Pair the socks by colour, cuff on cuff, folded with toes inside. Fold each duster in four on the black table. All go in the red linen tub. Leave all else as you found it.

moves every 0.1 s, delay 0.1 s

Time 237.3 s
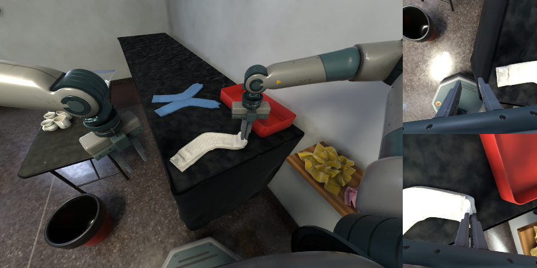C546 R547618358507600499599493490005e619527330 L447603314505600506568492573043e366512285 E486546

R471483499499497490500
R469486499500497490500
R468489499500497490500e445484522
R467493499500497490500e445485520
R467497499500497490500
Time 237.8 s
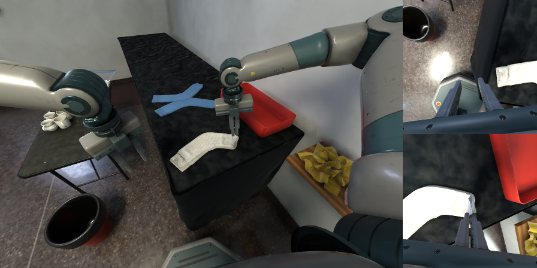C546 R535612358522598499598478495005e601520339 L447603314505600506568492573043e366512285 E486546

R468500499500497491500
R469504499500496491500
R471507499500497491500
R472510499500497491500
R475513499500497490500
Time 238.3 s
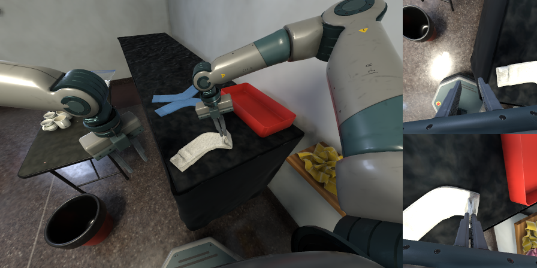C546 R524613358533595500594467499005e580517346 L447603314505600506568492573043e367512285 E486546

R477515499501496490500
R481518500501496491500
R485520499501497491500
R489522499501497491500e458514505
R493522499501497491500e462515504
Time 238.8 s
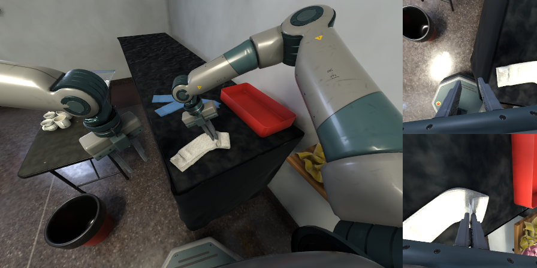C546 R515619358545589502589455503005e562521350 L448603314505600506568492573043e367512285 E486546

R496516499
hold
hold
R501501499500500499500
hold
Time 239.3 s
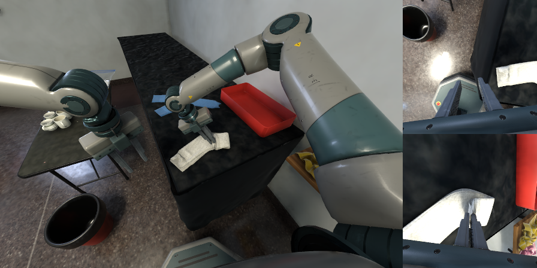C546 R513625358552585503585448505005e552524350 L448603314505600506568492573043e367512285 E486546

hold
R500499500
hold
hold
R498499499
R496500499
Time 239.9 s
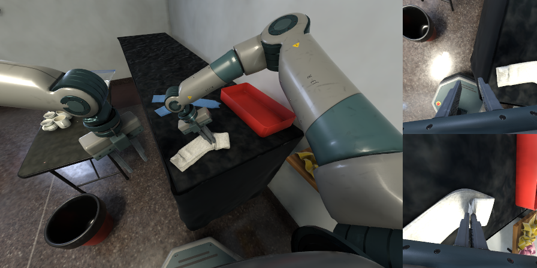C546 R513625358553585503585447505005e552525351 L448603314505600506568492573043e367512285 E486546

R495500499
R495500499500500500505
R495499499
R496499499500500500508
R496498499
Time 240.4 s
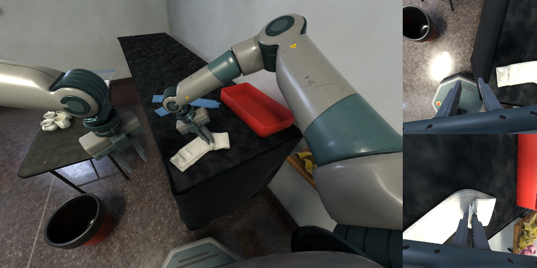C546 R511625358553585503585447505017e550525351 L448603314505600506568492573043e367512285 E486546

R497497499500500500509
R497496499
R496494499
R493491499500500501500
R489488498500500502500
